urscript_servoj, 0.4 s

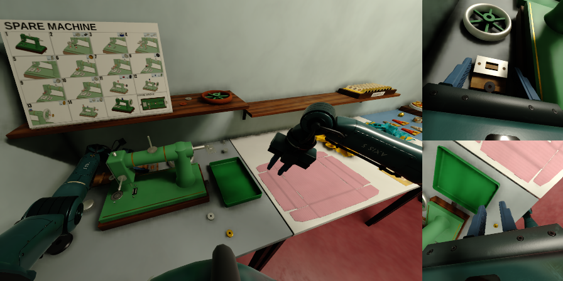R joints 74 51 -67 112 -98 91 85, 455 -185 991, 15 15 -98, -43 -88 -20, 26. L joints 45 31 1 35 -104 91 -97, 579 357 842, 29 -78 -56, -94 -35 0, 77. Torso joints 402. Base. Head 4 36. Camera 116 6 1346, 80 6 -59, 7 -100 0
servoj([1.2909, 0.8814, -1.1683, 1.9528, -1.7160, 1.5956, 1.4750]) # right
rq_move(195) # right
servoj([0.7844, 0.5329, 0.0127, 0.6152, -1.8082, 1.5878, -1.6865]) # left
rq_move(77) # left
set_torso([0.402])
set_base([0.000, 0.000, 0.0000])
set_head([0.0722, 0.6331])

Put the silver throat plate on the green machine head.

servoj([0.7936, 0.5130, 0.0001, 0.5645, -1.8126, 1.5563, -1.7235]) # left
set_base([0.000, 0.000, -0.0002])
